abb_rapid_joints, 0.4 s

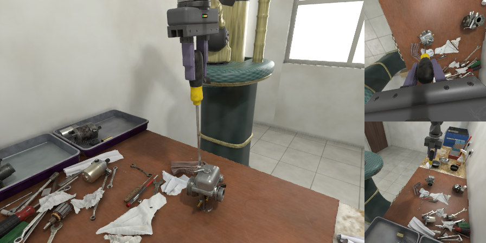R joints -11 35 22 86 -12 61 -54, 541 235 343, -1 4 -100, 100 -1 -1, 33. Torso joints 724. Camera 924 499 437, -71 -57 -41, -61 79 -3
MoveAbsJ [-11.2,34.8,21.9,86.4,-11.9,60.7,-54.0], vmax, fine, tool0;
g_MoveTo 33.1;
Set_torso [723.6];

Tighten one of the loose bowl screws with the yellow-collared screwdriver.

MoveAbsJ [-16.8,33.5,13.4,87.0,-6.4,59.7,-23.7], vmax, fine, tool0;
g_MoveTo 23.5;
